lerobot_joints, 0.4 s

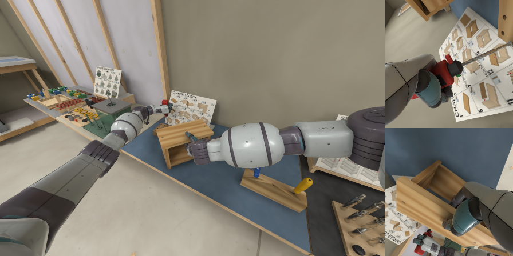R joints 114 15 -115 108 21 -47 -92, 720 228 967, 74 67 1, 2 -1 -100, 11, tips 23 40 153, 29 72 154, 6 72 154. L joints 76 35 -25 37 -44 52 1, 1035 490 979, 100 -1 -5, 0 99 -11, 0, tips 13 -56 140, 27 -38 131, 8 -44 97. Torso joints 473. Base. Head 18 37. Camera 203 27 1448, 76 25 -60, 31 -95 0
{"right_j1.pos": 114.0, "right_j2.pos": 15.4, "right_j3.pos": -115.0, "right_j4.pos": 108.0, "right_j5.pos": 20.6, "right_j6.pos": -47.0, "right_j7.pos": -91.6, "right_grip.pos": 10, "right_thumb_x.pos": 23.4, "right_thumb_y.pos": 40.4, "right_thumb_z.pos": 152.6, "right_index_x.pos": 29.1, "right_index_y.pos": 72.1, "right_index_z.pos": 154.4, "right_middle_x.pos": 6.5, "right_middle_y.pos": 72.4, "right_middle_z.pos": 153.7, "left_j1.pos": 75.6, "left_j2.pos": 35.0, "left_j3.pos": -24.6, "left_j4.pos": 36.8, "left_j5.pos": -44.4, "left_j6.pos": 52.4, "left_j7.pos": 0.8, "left_grip.pos": 0, "left_thumb_x.pos": 13.1, "left_thumb_y.pos": -56.3, "left_thumb_z.pos": 140.5, "left_index_x.pos": 27.4, "left_index_y.pos": -38.0, "left_index_z.pos": 130.9, "left_middle_x.pos": 8.0, "left_middle_y.pos": -43.8, "left_middle_z.pos": 97.3, "t1.pos": 472.9, "forward.pos": 0.0, "left.pos": 0.0, "turn_left.pos": 0.0, "pan.pos": 18.2, "tilt.pos": 36.9}

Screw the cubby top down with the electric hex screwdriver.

{"right_j1.pos": 113.8, "right_j2.pos": 15.4, "right_j3.pos": -114.9, "right_j4.pos": 107.9, "right_j5.pos": 20.4, "right_j6.pos": -47.0, "right_j7.pos": -91.5, "right_grip.pos": 0, "right_thumb_x.pos": 27.1, "right_thumb_y.pos": 77.2, "right_thumb_z.pos": 136.6, "right_index_x.pos": 28.8, "right_index_y.pos": 48.1, "right_index_z.pos": 144.1, "right_middle_x.pos": 6.5, "right_middle_y.pos": 59.4, "right_middle_z.pos": 147.7, "left_j1.pos": 75.7, "left_j2.pos": 34.8, "left_j3.pos": -24.7, "left_j4.pos": 36.1, "left_j5.pos": -44.5, "left_j6.pos": 52.7, "left_j7.pos": 0.7, "left_grip.pos": 0, "left_thumb_x.pos": 17.4, "left_thumb_y.pos": -74.9, "left_thumb_z.pos": 132.8, "left_index_x.pos": 26.8, "left_index_y.pos": -34.6, "left_index_z.pos": 127.8, "left_middle_x.pos": 8.5, "left_middle_y.pos": -38.5, "left_middle_z.pos": 92.6, "t1.pos": 473.0, "forward.pos": 0.2, "left.pos": 0.1, "turn_left.pos": 0.0, "pan.pos": 18.2, "tilt.pos": 37.0}
